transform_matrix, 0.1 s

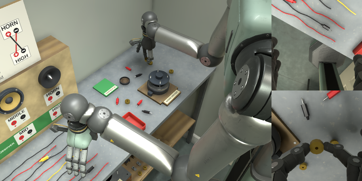R 436 -476 93, 0 -1 -100, 57 -82 1, 19, tips 0 -20 144, 23 80 144, 0 17 146, -23 82 143. L 501 194 201, 0 0 -100, 0 -100 0, 126, tips 0 76 145, 23 -74 147, 0 -74 147, -23 -74 147. Base. Camera 226 616 1001, 17 -67 -72, -97 -25 1
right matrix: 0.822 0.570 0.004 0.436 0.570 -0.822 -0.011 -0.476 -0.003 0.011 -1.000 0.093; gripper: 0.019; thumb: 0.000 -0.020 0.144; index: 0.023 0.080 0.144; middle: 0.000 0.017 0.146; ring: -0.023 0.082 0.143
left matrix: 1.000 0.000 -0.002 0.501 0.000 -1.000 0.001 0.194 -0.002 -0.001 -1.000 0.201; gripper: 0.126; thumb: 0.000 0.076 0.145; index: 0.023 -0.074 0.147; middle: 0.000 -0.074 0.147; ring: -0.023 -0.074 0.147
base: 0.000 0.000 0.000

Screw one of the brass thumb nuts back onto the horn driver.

right matrix: 0.860 0.511 0.002 0.422 0.511 -0.859 -0.010 -0.445 -0.004 0.010 -1.000 0.126; gripper: 0.005; thumb: 0.000 -0.009 0.142; index: 0.023 0.078 0.145; middle: 0.000 0.002 0.141; ring: -0.023 0.078 0.145
left matrix: 1.000 0.000 -0.001 0.501 0.000 -1.000 0.000 0.194 -0.001 0.000 -1.000 0.201
